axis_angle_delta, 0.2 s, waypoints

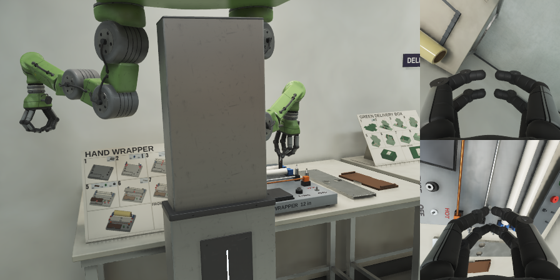R 296 -431 173, 19 5 -98, 95 25 20, 2, tips 19 -8 147, 18 10 146, -18 6 146, -18 -6 145. L 497 492 311, 0 0 -100, -57 82 0, 14, tips 18 15 131, 18 -15 131, -18 -15 130, -18 15 131. Base. Camera -947 273 462, 94 -29 -15, -30 -95 -4

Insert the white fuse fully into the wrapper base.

right position: -5.5 0.1 -0.1; rotation: 0.59 -0.81 0.00 1.7; gripper: 0.0; thumb: 0.0 0.6 -0.3; index: 0.0 -1.0 -0.4; middle: 0.0 -0.8 -0.4; ring: 0.0 0.8 -0.4
left position: 0.0 0.0 0.0; thumb: 0.0 0.0 0.0; index: 0.0 0.0 0.0; middle: 0.0 0.0 0.0; ring: 0.0 0.0 0.0
base: 0.0 0.0 0.0
